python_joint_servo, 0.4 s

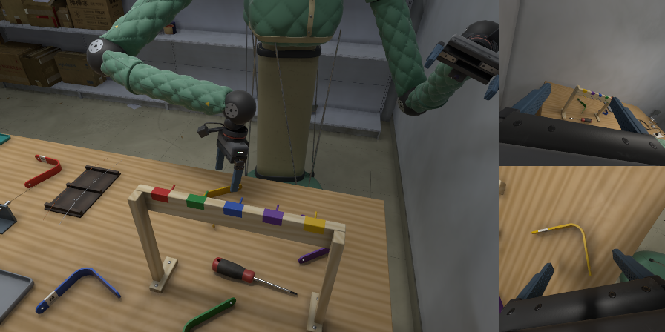R joints 47 45 -72 114 43 -93 -53, 662 -202 71, 18 -18 -97, -88 -46 -8, 110. L joints 13 24 4 124 -123 52 0, 764 272 423, 83 -56 -7, -52 -81 29, 110. Torso joints 812. Camera 1383 -96 673, -79 -4 -61, -5 100 0
right.servo_j([0.814, 0.786, -1.263, 1.987, 0.746, -1.629, -0.921])
right.gripper.move(0.110)
left.servo_j([0.227, 0.421, 0.064, 2.173, -2.144, 0.903, -0.007])
left.gripper.move(0.110)
torso.move(0.812)

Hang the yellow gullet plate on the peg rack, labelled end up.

right.servo_j([0.864, 0.764, -1.323, 1.957, 0.795, -1.693, -0.859])
left.servo_j([0.226, 0.422, 0.064, 2.173, -2.143, 0.903, -0.009])
torso.move(0.813)
